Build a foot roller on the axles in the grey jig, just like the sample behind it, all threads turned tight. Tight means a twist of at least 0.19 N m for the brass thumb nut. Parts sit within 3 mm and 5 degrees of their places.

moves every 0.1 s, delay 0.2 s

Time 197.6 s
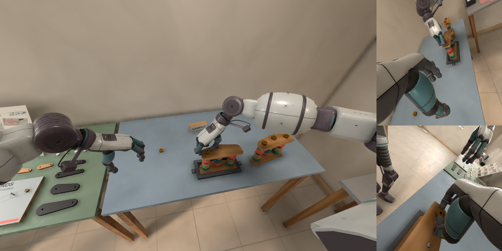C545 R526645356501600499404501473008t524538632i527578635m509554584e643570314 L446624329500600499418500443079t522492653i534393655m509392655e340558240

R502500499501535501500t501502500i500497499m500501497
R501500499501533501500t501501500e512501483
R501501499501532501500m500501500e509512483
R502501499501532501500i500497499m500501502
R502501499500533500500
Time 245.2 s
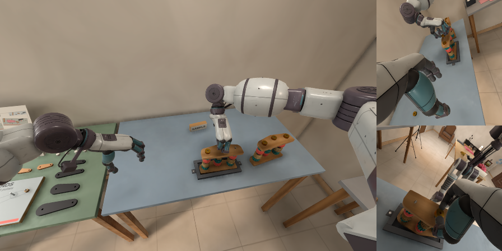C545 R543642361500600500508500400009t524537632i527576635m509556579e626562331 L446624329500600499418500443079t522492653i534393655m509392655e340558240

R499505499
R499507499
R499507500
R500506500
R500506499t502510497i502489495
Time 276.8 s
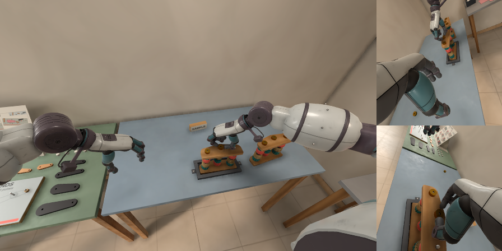C545 R544644363500600500403500525015t524534633i526583635m509554592e658572292 L446624329500600499418500443079t522492653i534393655m509392655e340558240

R498500500499452500500
R498499500499446499500
R498500499500442499500e456520541
R497501498500441499500
R498502498499441498500t500503500i500497500
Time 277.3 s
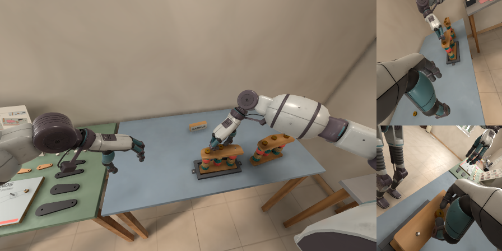C545 R543644362500600500415500447015t524534633i526583635m509554592e645582305 L446623329500600499418500443079t522492653i534393655m509392655e339558240

R499504498499441498500t500501500i500499500
R499502499500451498500t501506499i501494498m500500498e468501526
R499501500500474498500t500499500i500498500m500500501e484494516
R500501500500503498500t500501500i500498500m499500500
R501502500500532499500t500507497i501493497m500500498e517496489
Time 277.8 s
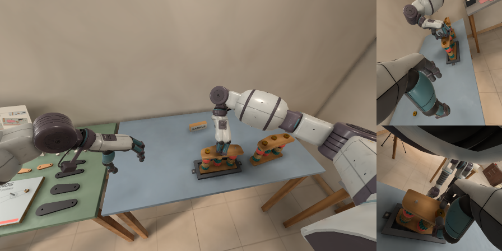C545 R543646361499600500506500400010t524536632i526580634m509554592e625587323 L446624329500600499418500443079t522492653i534393655m509392655e340558240

R501500501500551500500t502515495i503487494m500499496
R502500502499558500500t502515494i502487494m500500496
R502500501500560501500t503514495m500500496
R503500501500560501500t503512496i502488496m500500496e546481459
R502500500501557502500t502511496i502489496m500500496
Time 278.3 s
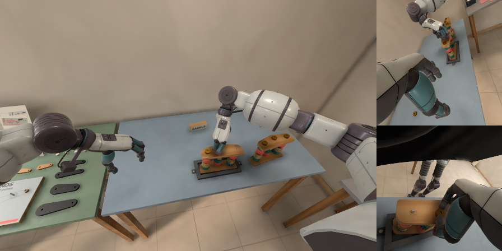C545 R543646362502600500448501415008t523538632i527578634m509554589e634585315 L446624329500600499418500443079t522492653i534393655m509392655e340558240

R502500500501551502500t502509497i502490496m500500496
R502500500501547502500t502507498i501493497m500500496
R502500500501542501500t502505499i500495498m500500496
R501500499501537501500t502504498i500496498
R501500499501534501500t501503499m500501498
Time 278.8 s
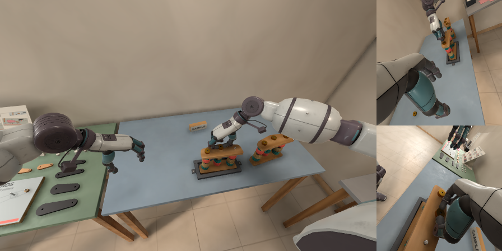C545 R543646363501600499400501497008t523538632i527578635m509554583e654575297 L446624329500600499418500443079t522492653i534393655m509392655e339559240

R501500499501533501500i500497499m500502498e510497483
R501500499501533501500
R501500499501532501500
R500500499501532500500t502503499
R500500499501534500500
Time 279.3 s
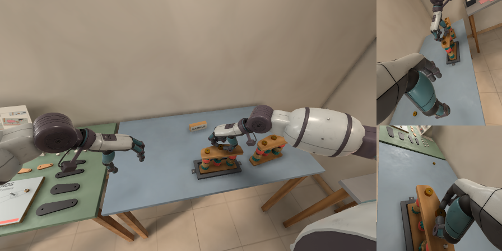C545 R544646363500600498418501558010t524537633i526578635m509556579e660571289 L446624329500600499418500443079t522492653i534393655m509392655e340558240

R500500499501538500500
R500500499501540499500
R500500499501545499500
R500500499501550499500
R500500499501541498500t501505499i501496498
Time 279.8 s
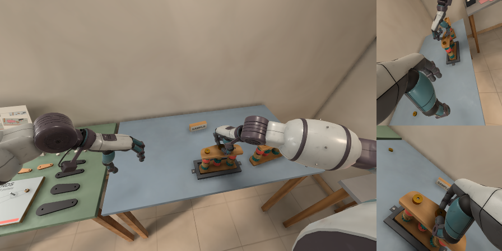C545 R544646362499600498470501595010t524537632i526578635m509556578e657580288 L446624329500600499418500443079t522492653i534393655m509392655e339559240

R499500500501521498500
hold
hold
hold
R500499500t501502499i500498499
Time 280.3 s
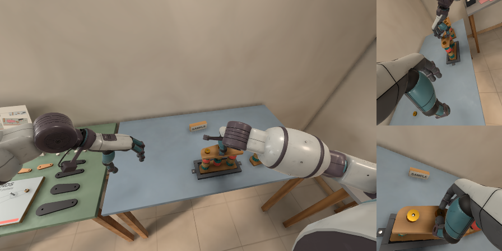C545 R545646362499600500524500597010t524537633i527578635m509556578e646598292 L446624329500600499418500443079t522492653i534393655m509392655e340558240

R500499501500497499500t500499500i500499500
R500498501500479500500i500501500
R500496501500459500500t500499500
R501496501500452500500i500501500
R501497501500454501500t500499500i500501500
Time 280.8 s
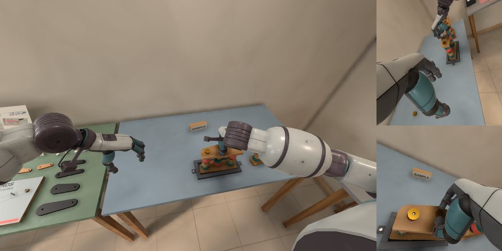C545 R545646362500600500512500599011t524536633i526578635m509556578e649594291 L446624329500600499418500443079t522492653i534393655m509392655e340558240

R499498502499458502500t500498500i500503500
R499498502499462502500
R499499501500465502500m500499503
R499499501500467502500i499501500m500498508
R500500501499467501500i499501500m500498509
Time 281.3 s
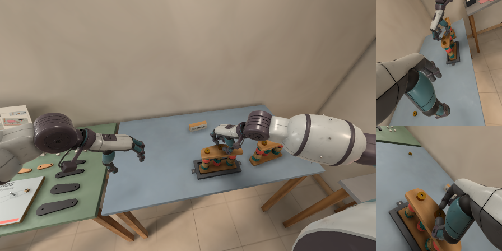C545 R544645363501600499437501577015t524534633i526581635m509556578e660573287 L446624329500600499418500443079t522492653i534393655m509392655e340559240

R500500501499467501500m500499509
R499500500499467501500m500500507
R498500500499467500500
R498500500499463500500
R498500500499457500500
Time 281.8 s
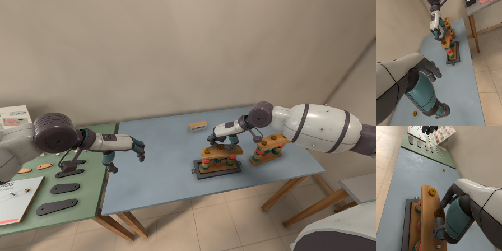C545 R544645363500600500404500527014t524534633i526583635m509554590e658572291 L446624329500600499418500443079t522492653i534393655m509392655e339558240

R498500499499452500500m500500501
R497500499499446499500e462523538
R497500499499442499500
R498500499499441499500
R498502498499441498500t500502500i500498500
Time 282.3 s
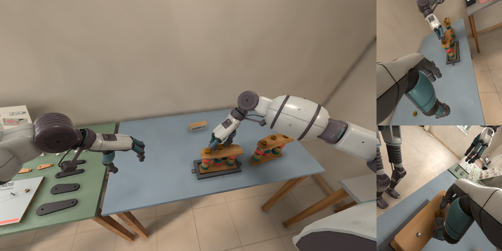C545 R543645363500600501414500449015t524534633i526583635m509554593e645584305 L446624329500600499418500443079t522492653i534393655m509392655e339559240

R499503498500440498500t500501500i500499500e458507535
R499503498500449498500t501506499i501495498m500500498
R499502499499472498500t500501500i500498500m500501500e483496517
R500501499499500498500i500499500
R501501500500530498500t500505498i501495498m500500499
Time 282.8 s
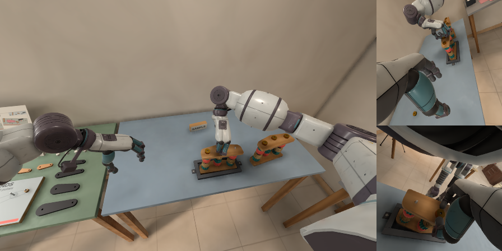C545 R543646362499600500501500400012t524535633i526581635m509554593e625589322 L446624329500600499418500443079t522492653i534393655m509392655e340558240

R501501501500550499500t501512495i502488494m500499496e530495477
R502500501500558500500t502515494i503486494
R502499501500559501500t502513495i502489495m500500496
R502500501500559502500i502488495m500500496
R502500501501557502500t502512496i501489496m500500496e544477459
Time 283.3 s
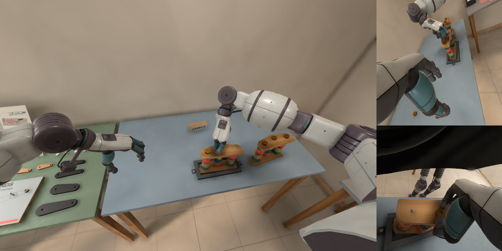C545 R543646362502600500449501414008t523538632i526578634m509554589e634586315 L446624329500600499418500443079t522492653i534393655m509392655e340558240

R502500500501552501500t502511496i501490496m500500496
R502500500501547501500t502509497i501491497m500500496
R501500500501542502500t502507497i501492497m500500496
R501500499501537502500t502506498i501494498m500500496
R501500499501535501500t502505498i501495498m500501497
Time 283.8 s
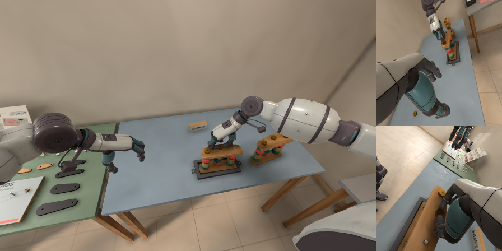C545 R543646363502600499400502496007t523538632i526578634m509554583e653576298 L446624329500600499418500443079t522492653i534393655m509392655e339559240

R501500499501534501500t501504499i500496499e510497483
R500501499501533501500t501503499m500502499
R501501499501533500500i501497499e504508489
R501500499501533500500
R500501499501535500500t501503499
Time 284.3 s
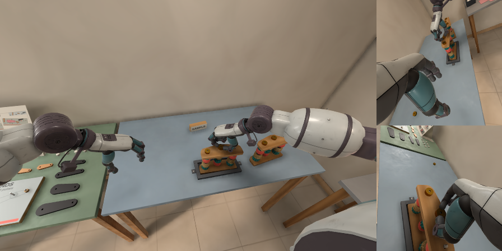C545 R544646363500600498418501557009t524538632i526578635m509555579e660572288 L446624329500600499418500443079t522492653i534393655m509392655e340559240

R500500499501538499500i500497499
R500500499501540499500
R500500499501544499500
R500500499501550499500
R500500498501542499500
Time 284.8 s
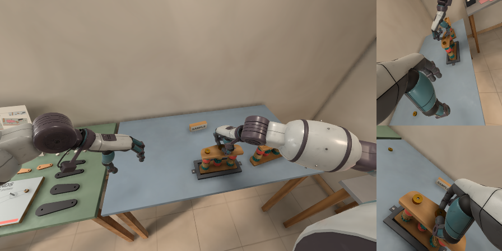C545 R545646362499600499471501596010t524537632i526578635m509556579e657582286 L446623329500600499418500443079t522492653i534393655m509392655e339558240

R499500499501521498500
R500500500500506498500
hold
hold
R500500500t501502499i500499499
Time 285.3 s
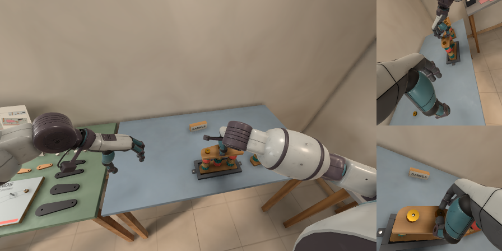C545 R545645361499600500524500597010t523537632i526578635m509556579e645601290 L446623329500600499418500443079t522492653i534393655m509392655e340558240

R499499500500497499500t499500500i500499500
R499498501500480499500t500499500i500501500e519475495
R500497501500462500500
R501496501500453501500t500498500i500501500
R500498500500452501500i500502500m500500501
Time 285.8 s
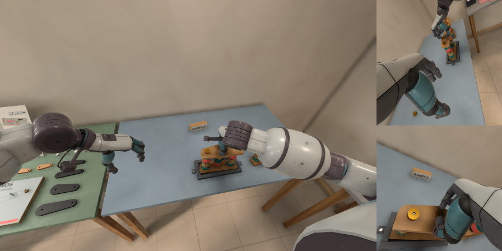C545 R545645362500600499513500599011t523537632i526579635m509556579e648597289 L446624329500600499418500443079t522492653i534393655m509392655e340558240

R500498501500457502500t500498500i499504500m500499503
R499499502499462502500
R499499502499465502500m500499507
R500500501500466502500t501499501m500499509
R500500501500467501500m500499509
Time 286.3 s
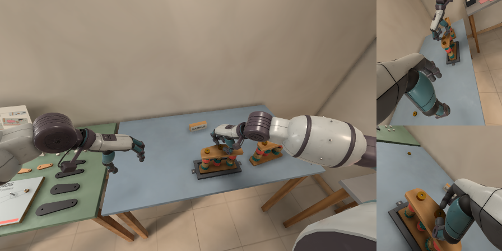C545 R544645362501600500438501578015t523534632i526583635m509555581e659575286 L446624329500600499418500443079t522492653i534393655m509392655e340558240

R499501501499467501500t501502501i500498500m500500507
R499502500499467501500t500505500i500495500
R498503500499466501500
R498503500499471500500i501495500
R499502500499484500500t500497500i500500501
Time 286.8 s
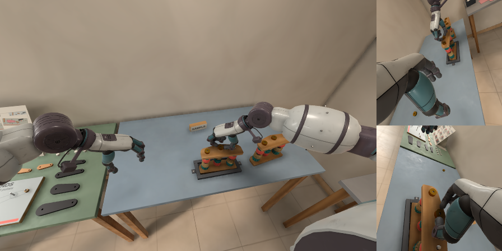C545 R544645363500600500404500528012t524535633i526581635m509554592e658574290 L446624329500600499418500443079t522492653i534393655m509392655e339558240

R500502500t501503498i501495498m500500499
Rt501510496i502489495m500499496
Rt502516493i503484491
Ri503485493m500500496
Rt502517493i503483492m500500496
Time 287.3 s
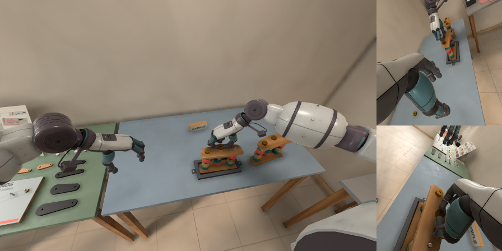C545 R543646363500600500400500502008t524537632i526577635m509554592e654578294 L446624329500600499418500443079t522492653i534393655m509392655e340558240

Rm500500496
R500501500500507500500m500500496
R501501500500521500500m500500496
R502502500500532500500
R502502500500536500500m500500496e512491484
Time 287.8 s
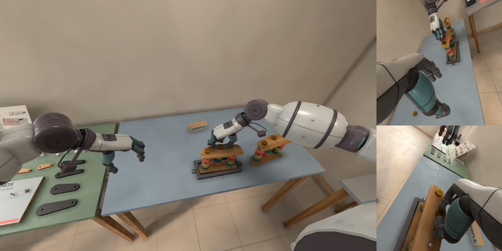C545 R543646363500600499400500506008t524538633i526577635m509554585e655578294 L446624329500600499418500443079t522492653i534393655m509392655e340558240

R501502499501536500500e508505482
R502502499501535500500e505513482
R502502499501536500500m500502498
R502502500501537500500
R501501500501530500500
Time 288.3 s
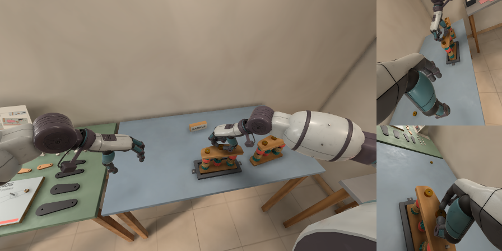C545 R544646362500600499421501562007t521538633i526577635m509554580e659577286 L446624329500600499418500443079t522492653i534393655m509392655e340558240

R501501500501516500500
hold
hold
Rt509517493i503484492
R501501500500507500500
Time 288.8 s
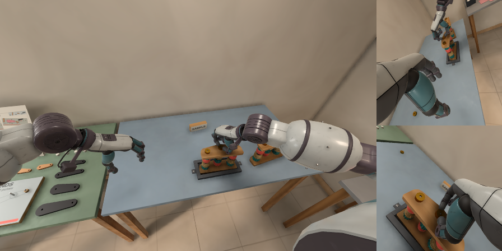C545 R544646362500600499451500587008t519538633i527577635m509556578e658583283 L446624329500600499418500443079t522492653i534393655m509392655e340558240

R501501500500518500500
R500501499500520500500
R500501499501512500500
Rt510517492
hold
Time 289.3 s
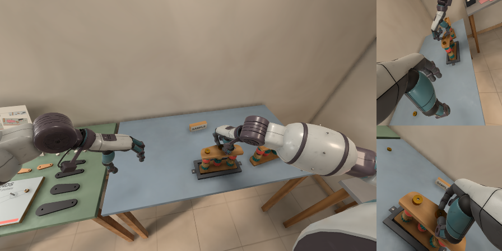C545 R544646362500600499467501595008t519538633i528577635m509556578e656588283 L446624329500600499418500443079t522492653i534393655m509392655e340558240

hold
R501502500500513500500
R501502499500523500500
R501502499500518500500t510517493
hold
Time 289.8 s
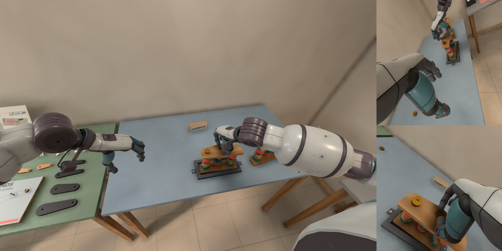C545 R544645362499600500476500597008t520538632i528577636m509556578e654591284 L446624329500600499418500443079t522492653i534393655m509392655e340558240

R501502500
hold
R501502500500503500500
R501502500500513500500
R502502500500522499500
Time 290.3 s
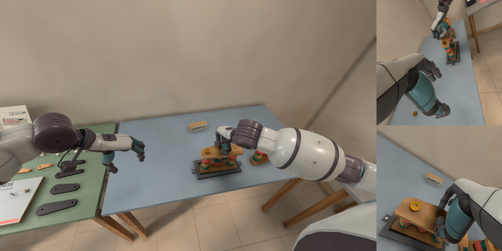C545 R544645362499600500490500600008t520538633i528577636m509556578e651596284 L446624329500600499418500443079t522492653i534393655m509392655e340558240

R502502499500518499500t511517492
hold
R502502500
hold
Rt507513495i501487493
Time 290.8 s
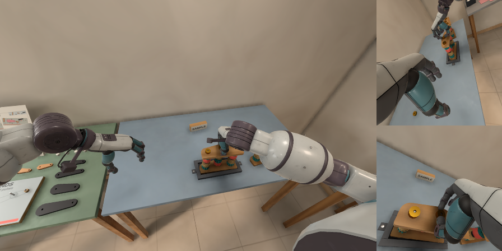C545 R544645362499600500511500599009t522538632i528578636m509556578e646604285 L446624329500600499418500443079t522492653i534393655m509392655e340558240

Rt502504499i500495498
Rt499500500i500501500
Rt500499500
Rt500498500
Ri500501500
Rt500496501i500503500
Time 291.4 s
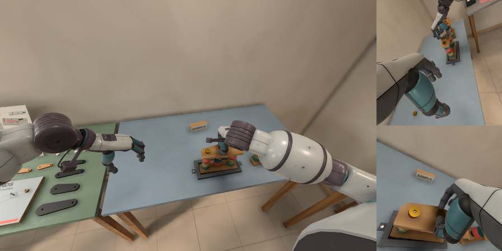C545 R544645362500600500512500599010t523538632i528579636m509556578e646605285 L446624329500600499418500443079t522492653i534393655m509392655e340558240

Rt500495501i500505500
Rt500496500
Rt500500499i499502500m500500501
Rt500502500m500499504
Ri499500499m500499506
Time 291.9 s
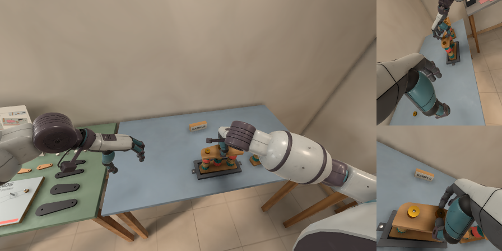C545 R545646362500600500513500599018t523532633i528583636m509556578e645605285 L446624329500600499418500443079t522492653i534393655m509392655e340558240

R500499500499497500500t501501500i499500499m500500507
R500497501499481500500t501500500i498500499m500500507
R500496502500463500500m500500507e533450495
R501497501500455501500m500499506
R501497501500454502500
